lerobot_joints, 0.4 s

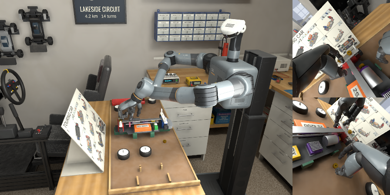R joints 75 57 -89 107 53 -42 51, 613 -58 53, 0 -1 -100, 85 53 0, 18, tips 17 22 123, 26 70 125, 6 44 75, -13 40 67. L joints 83 54 -88 100 55 -59 76, 670 86 119, 0 0 -100, -100 3 0, 13, tips 17 -25 124, 25 -64 124, 6 -43 75, -13 -40 67. Torso joints 655. Base. Camera 669 1166 737, -10 -91 -41, -99 10 1
{"right_j1.pos": 75.1, "right_j2.pos": 56.9, "right_j3.pos": -89.0, "right_j4.pos": 106.5, "right_j5.pos": 53.5, "right_j6.pos": -41.7, "right_j7.pos": 51.2, "right_grip.pos": 18, "right_thumb_x.pos": 16.8, "right_thumb_y.pos": 22.5, "right_thumb_z.pos": 123.4, "right_index_x.pos": 25.6, "right_index_y.pos": 69.6, "right_index_z.pos": 125.3, "right_middle_x.pos": 5.6, "right_middle_y.pos": 43.6, "right_middle_z.pos": 74.7, "right_ring_x.pos": -13.1, "right_ring_y.pos": 40.0, "right_ring_z.pos": 66.7, "left_j1.pos": 83.3, "left_j2.pos": 54.1, "left_j3.pos": -88.4, "left_j4.pos": 100.2, "left_j5.pos": 54.8, "left_j6.pos": -58.7, "left_j7.pos": 76.2, "left_grip.pos": 13, "left_thumb_x.pos": 16.8, "left_thumb_y.pos": -24.5, "left_thumb_z.pos": 124.0, "left_index_x.pos": 25.1, "left_index_y.pos": -64.2, "left_index_z.pos": 124.0, "left_middle_x.pos": 5.6, "left_middle_y.pos": -43.5, "left_middle_z.pos": 75.1, "left_ring_x.pos": -13.1, "left_ring_y.pos": -40.2, "left_ring_z.pos": 66.7, "t1.pos": 655.5, "forward.pos": 0.0, "left.pos": 0.0, "turn_left.pos": 0.0}

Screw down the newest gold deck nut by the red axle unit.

{"right_j1.pos": 75.3, "right_j2.pos": 56.8, "right_j3.pos": -89.0, "right_j4.pos": 106.4, "right_j5.pos": 53.7, "right_j6.pos": -41.8, "right_j7.pos": 51.1, "right_grip.pos": 18, "right_thumb_x.pos": 16.9, "right_thumb_y.pos": 22.4, "right_thumb_z.pos": 123.4, "right_index_x.pos": 25.2, "right_index_y.pos": 69.6, "right_index_z.pos": 125.3, "right_middle_x.pos": 5.6, "right_middle_y.pos": 43.8, "right_middle_z.pos": 74.4, "right_ring_x.pos": -13.3, "right_ring_y.pos": 39.9, "right_ring_z.pos": 66.2, "left_j1.pos": 84.2, "left_j2.pos": 55.9, "left_j3.pos": -89.9, "left_j4.pos": 101.3, "left_j5.pos": 55.4, "left_j6.pos": -57.4, "left_j7.pos": 76.2, "left_grip.pos": 14, "left_thumb_x.pos": 16.9, "left_thumb_y.pos": -24.6, "left_thumb_z.pos": 124.0, "left_index_x.pos": 25.1, "left_index_y.pos": -67.4, "left_index_z.pos": 124.8, "left_middle_x.pos": 5.6, "left_middle_y.pos": -43.5, "left_middle_z.pos": 75.2, "left_ring_x.pos": -13.2, "left_ring_y.pos": -40.3, "left_ring_z.pos": 66.2, "t1.pos": 654.5, "forward.pos": 0.1, "left.pos": 0.0, "turn_left.pos": 0.0}
